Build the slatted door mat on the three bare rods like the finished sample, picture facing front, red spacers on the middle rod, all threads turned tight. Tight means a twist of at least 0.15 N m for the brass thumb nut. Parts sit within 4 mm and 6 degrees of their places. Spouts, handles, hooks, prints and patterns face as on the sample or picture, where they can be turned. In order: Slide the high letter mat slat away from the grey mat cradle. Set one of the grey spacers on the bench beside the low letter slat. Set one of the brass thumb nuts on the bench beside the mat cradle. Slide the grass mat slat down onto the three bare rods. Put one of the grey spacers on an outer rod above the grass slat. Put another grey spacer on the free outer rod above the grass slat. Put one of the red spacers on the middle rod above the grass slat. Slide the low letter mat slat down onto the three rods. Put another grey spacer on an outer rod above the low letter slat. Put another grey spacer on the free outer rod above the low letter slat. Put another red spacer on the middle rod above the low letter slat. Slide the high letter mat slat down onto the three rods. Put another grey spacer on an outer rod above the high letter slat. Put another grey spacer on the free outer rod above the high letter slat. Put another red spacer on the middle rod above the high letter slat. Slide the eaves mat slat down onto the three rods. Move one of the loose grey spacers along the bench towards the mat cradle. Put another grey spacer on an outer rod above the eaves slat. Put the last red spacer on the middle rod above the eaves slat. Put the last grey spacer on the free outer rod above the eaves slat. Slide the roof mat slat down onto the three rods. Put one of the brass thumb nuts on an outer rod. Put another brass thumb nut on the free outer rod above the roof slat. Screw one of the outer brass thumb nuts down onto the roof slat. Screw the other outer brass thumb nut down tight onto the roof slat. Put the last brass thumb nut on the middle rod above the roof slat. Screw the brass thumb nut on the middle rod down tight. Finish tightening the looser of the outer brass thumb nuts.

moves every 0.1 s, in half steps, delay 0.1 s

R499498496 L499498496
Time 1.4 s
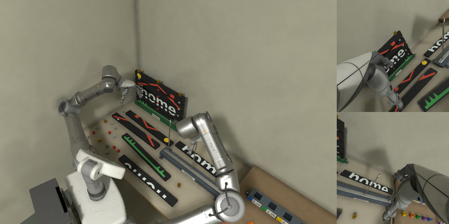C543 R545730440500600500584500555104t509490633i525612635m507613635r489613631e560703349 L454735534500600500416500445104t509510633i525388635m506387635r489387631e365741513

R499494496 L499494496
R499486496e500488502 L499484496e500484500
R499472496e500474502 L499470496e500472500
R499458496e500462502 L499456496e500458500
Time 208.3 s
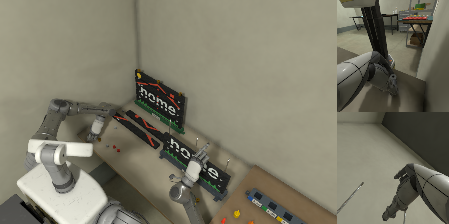C543 R554736434568501573501400501073t509490633i516611635m506547580r489543571e549763314 L378817525450586498496500600004t517464622i518434623m507453577r489456569e357729497

L499500496t500495499i501504499m500500497r500500497
Lt500495499m500500497r500500497
R496500499500498500500t501504501i500498501 L500498498t500495499m500500497r500500497
R483506506495494503500t501508501i500495501 L500490498t500495499m500500497r500499497
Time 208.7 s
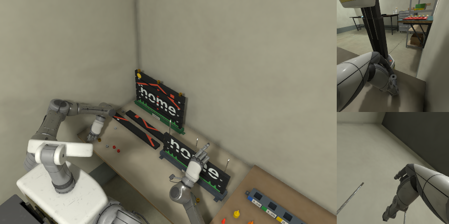C543 R554736434568501573501400501073t509490633i516611635m506547580r489543571e549763314 L378817525450586498496500600004t517464622i519434623m507453574r489456566e357729497

R467516516487490507500t502511501i500491501 L502478498t500496499i500504499m500500497
R445526529478482511500t502511500i500490500 L513462495500494500500t500498499i500503499m500499499r500498499
R429534539473476514500t502510499i500490500e501508522 L531450491500488500500m500500501r500499501
R420538543469474517500t502510496i500490497e503506532 L555444487500480500500e524476507
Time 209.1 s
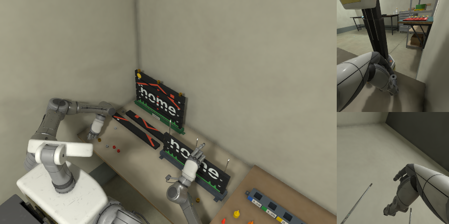C543 R543742440558517580508401515052t511505634i516598636m506547580r489543571e548765316 L381810524450587496492500600005t517464622i518434624m507452571r489455563e356725498

R418540545467474518500t502510492i500490493e503506538 L576444485498474500500m500500502e535478510
R417542548465472518500t503510490i500490490e504504546 L589444484498468500500e543480509
R417544548465472518500t502509492i500491491e508502552 L590444481500466500500
R417542548465470518500t502510496i501491495e508498560 L592442481500466500500t500496500i501504499
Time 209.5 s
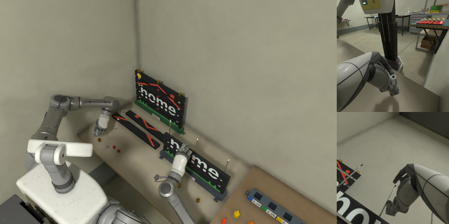C543 R525752450539543582515410540031t514518624i516584626m506547580r489543571e549766326 L398798521452586485471500596005t517464622i518434624m507452573r489455564e362720499

R417540548465472518500i501490498e509492566 L592442481500466498500t500496499m500500499
R417542550465472518500t501505499i501494499e511486573 L594442481500466498500t500495499i501505498m500500498r500500499
R415542550465472518500i500495500e510480580 L594444479500466500500t500495499
R416544552465472518500t500503500i500497500e509478584 L594444479500466500500t500495499m500500498r500500498
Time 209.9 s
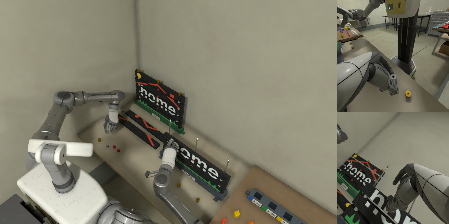C543 R509761460519563575515422561020t515525622i517575623m506547580r489543571e550765341 L416788517456586476451500587004t517464622i519434624m507452572r489455564e369715500

R417542552465472518500t499494501i500499500e506472587 L590442479500466498500t500495498
R417542552465472518500t499500500i501495499m500500498r500500499e502468590 L590442479500464498500t500495498
R417542552465472518500t500502500i500499500m500501500r501500500e498466589 L592442479500464498500
R417544552465472518500t500502500i500499500r500500501e494464592 L592444479500466498500
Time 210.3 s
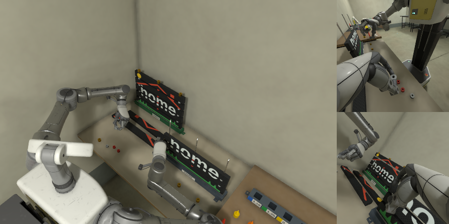C543 R489773471494582556509444583018t515525622i518571623m506547579r489543571e550759359 L438775512464586464429500571004t517464622i519434624m507452570r489455562e374710500

R416544554466472520500t500505499i500497499m500500499r500500499e490460592 L592444479500466500500
R416544554466472520500t501503500i500501500m500500501r499500500e483456596 L592444479500466500500
R418544556465472518500i500498499e475452598 L594442479502466498500
R418544556467472518500i500502500r500500501e469450599 L592444479502466498500
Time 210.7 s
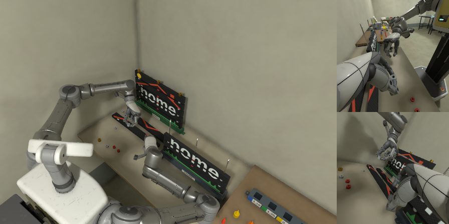C543 R473782481475591535498464593015t516528622i518572623m506547579r489543571e546751378 L455765509472586457416499554004t517464622i519434624m507452570r489455562e379704500

R416544556467474518500i500501500 L592442479502464498500
R416546556465474518500 L591444477500464500500
R416546556467474518500 L591442477500464498500
R416544554471476517500 L591442477502466498500e539464491
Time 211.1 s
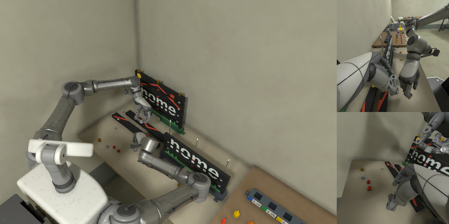C543 R454792491460591505482487597015t516529622i518573623m506547580r489543571e536739400 L475753504483586452405499532004t517464622i519434624m507452570r489455562e385698499

R414538553476482514500 L591444477502466498500e542460488
R407530552483488508500 L593442477502466500500
R406524546493494504500e397498569 L591444477502466500500
R407520542e401512553 L587446478502466500500
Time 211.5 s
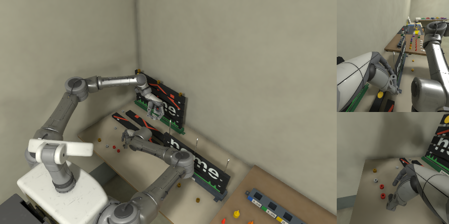C543 R435800501453587485470500595015t516529622i518573623m506547580r489543571e516732418 L495741500495586449400499509004t517464622i519434624m507452570r489455562e393689496

R414516536 L579452478502468498500
R432512528 L561462482502476498500
R457506518 L540476489502484500500
R481502508 L519490494
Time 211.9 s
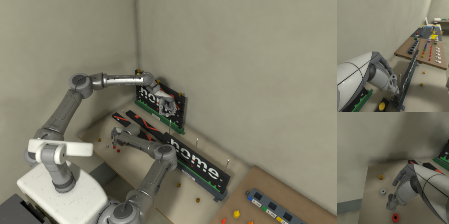C543 R419804508453587484470500595015t516529622i518573623m506547580r489543571e502735424 L510732497505586449401499490004t517464622i519434624m507452570r489455562e400682492

R494500501 L507496496t500497500i500504499
Lt500497500i500503499m500500501r500500501
L499498496502500498500m500500502r500500502
R499498496500500500500 Lt500497499
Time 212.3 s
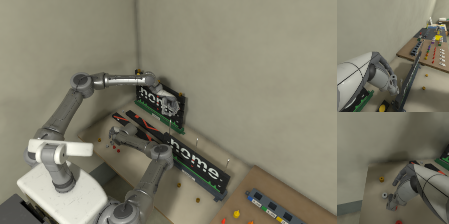C543 R418804510453587485470500595015t516529622i518573623m506547580r489543571e501735425 L511732497506586450401500487005t517464623i518434624m507452571r489455563e400682492

Lt500497499m500500502r500501502
hold
hold
hold
hold
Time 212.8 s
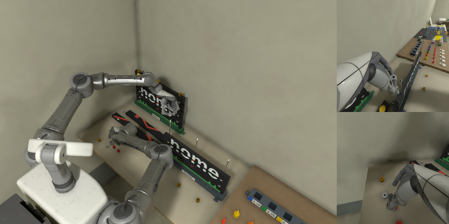C543 R417804510453587485470500595015t516529622i518573623m506547580r489543571e500735425 L511732497507586450401500487005t517464623i518434624m507453573r489456565e400682492

R503496493 L501498496
R505496493
R503498493
hold
hold
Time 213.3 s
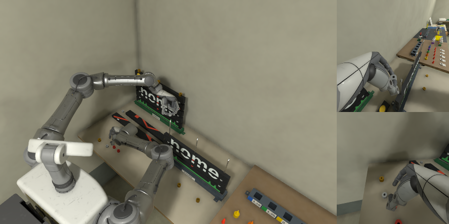C543 R418804509453587485470500595015t516529622i518573623m506547580r489543571e501735424 L512732497507586450401500487005t517464623i518434624m507453573r489456565e400682492

L502500489
L502500481
L502502473
L502502471e507492496
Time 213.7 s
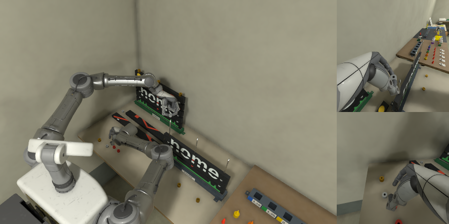C543 R418804509453587485470500595015t516529622i518573623m506547580r489543571e501735424 L512732494507586450401500487005t517464623i518434624m507453573r489456565e399681492

L502504475
L503506479
L503508487
L500508492
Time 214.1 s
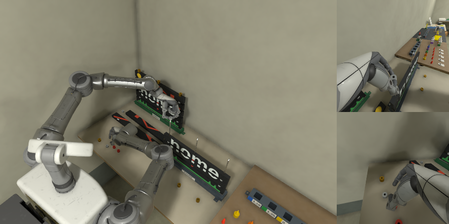C543 R418804509453587485470500595015t516529622i518573623m506547580r489543571e501735424 L512734490507586450401500487005t517464623i518434624m507453573r489456565e399680492

L499508496
L499508496
L501506496
L501504496t500497499
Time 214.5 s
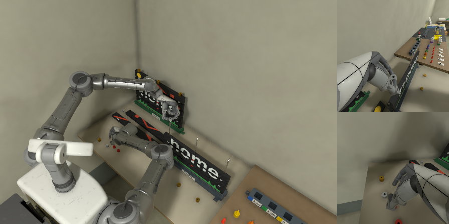C543 R418804509453587485470500595015t516529622i518573623m506547580r489543571e501735424 L512736490507586450401500487005t517464623i518434624m507453573r489456565e399681492

hold
Lt500497499
Lt500497499
Lt500497499
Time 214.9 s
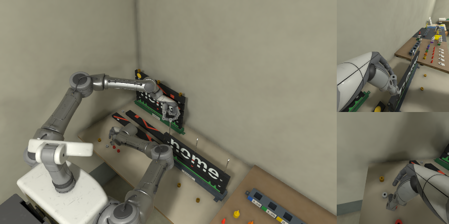C543 R418804509453587485470500595015t516529622i518573623m506547580r489543571e501735424 L512736490507586450401500487005t517464622i518434624m507453573r489456565e399681492

Lt499497499
R497506495 L500500498t499497499
R492514492 L500504498t499497499
R486526491 L499506496t499497499
R481532490 L501508496t499497499
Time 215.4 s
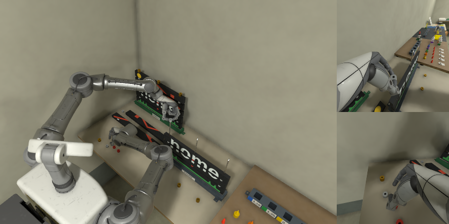C543 R417807509453587485470500595015t516529622i518573623m506547580r489543571e500738424 L512737490507586450401500487005t517464622i518434624m507453573r489456565e399681492

R481534490 L501512496t499497499
R481532490 L501516496t499496499
R486526491e480514501 L499526496t499496499
R490518494t501502500i500499500 L499542496t499497499
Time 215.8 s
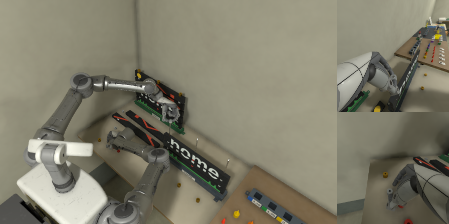C543 R413814507453587485470500595015t516529622i518573623m506547580r489543571e496743424 L512740490507586450401500487005t517464622i518434624m507453573r489456565e400683493

R493510495t501505500i500496500 L501562496t499497499
R497504495 L501580496t499497499e516546507
Rt501505500i500496500 L501584496t499497499e518550506
R501500496t501505500i501495500 L499580496t499496499e515548505
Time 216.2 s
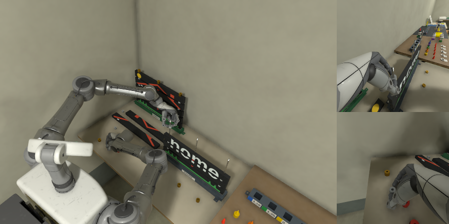C543 R412816507453587485470500595009t517533622i518570623m506547580r489543571e494743424 L512754490506586450401500487005t517464622i518434624m507452573r489456565e401691494

Rt501505500 L499564496t499496499
Rt501505500i501495500 L501542496t499496499
Rt500502499i500499499r500500499 L499522496t499496499
Rt500504498i500496498m500500497r500500497 L499508496t499497499i500502499
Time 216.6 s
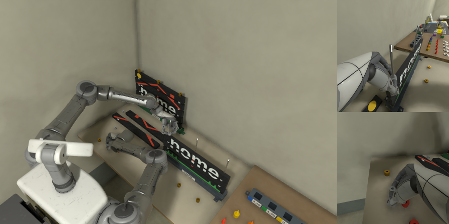C543 R412816507453587485470500595004t517537622i519567624m506547580r489543571e494744424 L512767490507586450401500487005t517464622i518434624m507453573r489456565e402697495

Rt500504498 L500502498t500499500i500501500
Rt500503499m500500496r500500497 Lt500501500i500499500
Rt500502500i500497500m500500497r500500497
Rm500500497r500501497 L501500496500500502500t500501500i500499500
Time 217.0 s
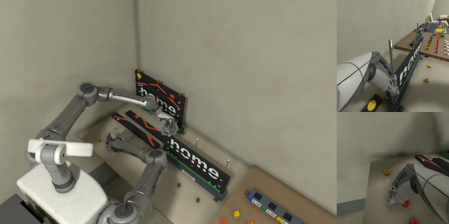C543 R412817507453587485470500595004t517537622i518567623m507547576r489543568e494744424 L512767490507586450401500487006t517465622i518433624m507452573r489456565e402697495

Rm500500497 Lt500502500i500499500
Lt499504500i499497500
Rt500503499i500497499 Lt499507500i499495500m500500502r500500502
Rt500504499i500496499r500501499 L500498498t499508500m500501504r500501504
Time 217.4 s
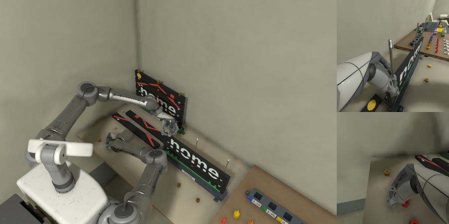C543 R412816507453587485470500595004t517537622i518567624m507547573r489544566e494744424 L512767490506586450401500487009t517467622i518431624m507452573r489456565e403697495

Rt500505498i501495498m500501499r500501498 Lt499507500m500501505r500501505
Rm500501498r500501498 Lm500500504
Rt500505499m500501498r500501498 Lm500500503r500500502
Rt500505499m500500498 Lt500499501r500500501
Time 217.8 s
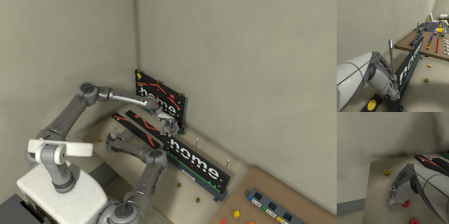C543 R412817507453587485470500595004t517537622i519567623m507548572r489545564e494744424 L512767490506586450401500487018t516474622i517427624m507453578r489457570e403697495

Rt500505499r500500499 Lt500497500
hold
L500496498
R501488494 L498486502t500499500
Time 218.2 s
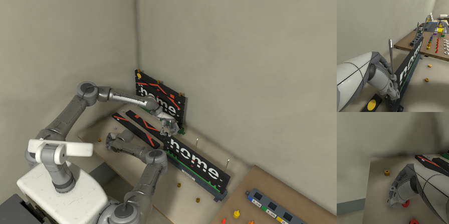C543 R412816507453587485470500595004t517537622i519567623m507548570r489546562e494744424 L512767490506586450401500487015t516472622i517427624m507453580r489457571e403697495

R505474493 L498474509
R515458486t500504499i500496499 L498462517
R528446477t500503499i500497499m500500501r500500501 L498458519
R551438464500502500500t500503499m500500502r500499502 L499464515
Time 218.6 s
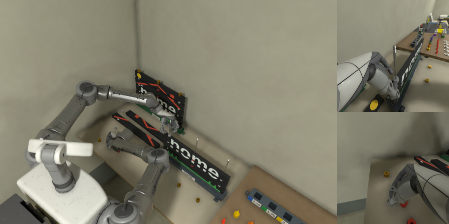C543 R414811506453587485470500595004t517537622i518567624m507548570r489546562e501740423 L512762494506586450401500487015t516471622i517427624m507453580r489457571e402695495

R567434454 L500474508
R578434447498502502500t500503499e598456461 L500486502
R582434444498502502500t500504499i501496498e596450455
R582434444t500504499i501495498e590448453
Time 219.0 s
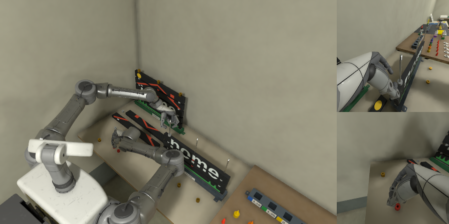C543 R428798497452587487472500596004t517537622i518567624m507548572r489545564e521733415 L512758496506586450401500487015t516471622i517427624m507453580r489457571e401694495

R582434444498502500500t500505499m500500499r500501499e583444450
R584434444t500505499m500500498r500501498
R584434444t500505498
R584434444498500500500t500505498
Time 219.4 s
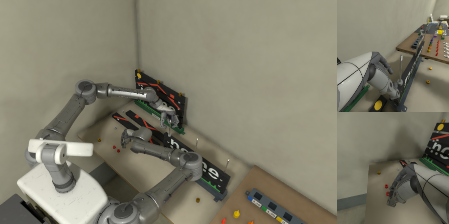C543 R446784486452587488474500597004t517537622i518567623m507548571r489546563e539722403 L512758496506586450401500487015t516471622i517427624m507453580r489457571e401694495

R582434444498502500500
R582434444e556426432
R582434444500502500500e549424427
R582434446 Le508506498
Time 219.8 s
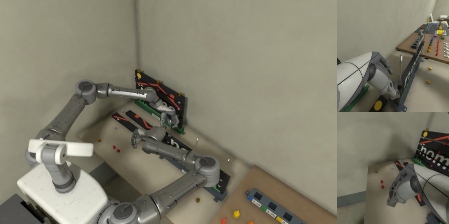C543 R463771475451587488476499597004t518537622i518567623m507548570r489546562e551709387 L512758496506586450401500487015t516471622i517427624m507453580r489457571e401695495

R582434446498502498500 L498498498
R582432446
R582436446498502500500
R585440450t500504499
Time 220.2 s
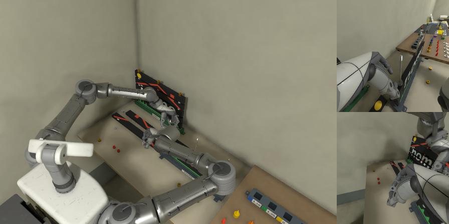C543 R481757465452587490478500598004t518537622i518567623m507548570r489546562e559696369 L512758496506586450401500487015t516471622i517427624m507453580r489457571e401694495

R589446451
R596458455498502500500
R604466460
R606474463498502498500e509500441
